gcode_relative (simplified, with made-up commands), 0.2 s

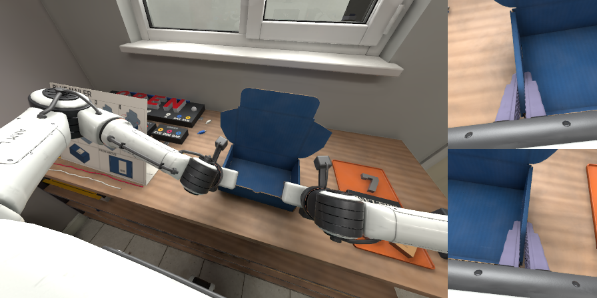R 464 -115 826, 63 1 -77, 1 -100 0, 8. L 463 132 812, 62 0 -78, 0 -100 0, 9. Base. Camera 146 26 1276, 67 22 -71, 32 -95 0

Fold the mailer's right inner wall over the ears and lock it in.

T1 G91 G1 X0.0 Y0.0 Z0.0 A0.0 B0.0 C0.0 S4.1
T2 G91 G1 X0.0 Y0.0 Z0.0 A0.0 B0.0 C0.0 S0.0
